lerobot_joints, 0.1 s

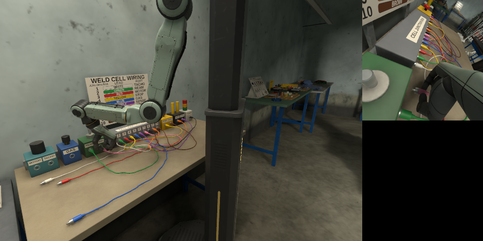R joints -13 11 87 -17 -113 138, 508 39 30, 18 17 -97, -59 -77 -25, 1, tips 21 42 128, 24 68 130, 8 54 76, -14 51 68. Torso joints 774. Base. Camera -198 664 458, 36 -88 -30, -93 -37 -3
{"j1.pos": -13.4, "j2.pos": 10.8, "j3.pos": 86.6, "j4.pos": -16.8, "j5.pos": -113.4, "j6.pos": 137.6, "grip.pos": 1, "thumb_x.pos": 20.5, "thumb_y.pos": 41.6, "thumb_z.pos": 128.1, "index_x.pos": 24.5, "index_y.pos": 68.2, "index_z.pos": 130.1, "middle_x.pos": 8.4, "middle_y.pos": 54.4, "middle_z.pos": 75.9, "ring_x.pos": -13.5, "ring_y.pos": 51.4, "ring_z.pos": 67.5, "t1.pos": 773.6, "forward.pos": 0.0, "left.pos": 0.0, "turn_left.pos": 0.0}

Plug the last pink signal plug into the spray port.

{"j1.pos": -13.4, "j2.pos": 10.8, "j3.pos": 86.5, "j4.pos": -16.9, "j5.pos": -113.3, "j6.pos": 137.5, "grip.pos": 0, "thumb_x.pos": 22.8, "thumb_y.pos": 57.5, "thumb_z.pos": 120.1, "index_x.pos": 28.1, "index_y.pos": 52.1, "index_z.pos": 121.0, "middle_x.pos": 8.4, "middle_y.pos": 54.5, "middle_z.pos": 75.9, "ring_x.pos": -13.5, "ring_y.pos": 51.5, "ring_z.pos": 67.4, "t1.pos": 773.6, "forward.pos": 0.0, "left.pos": 0.0, "turn_left.pos": 0.0}
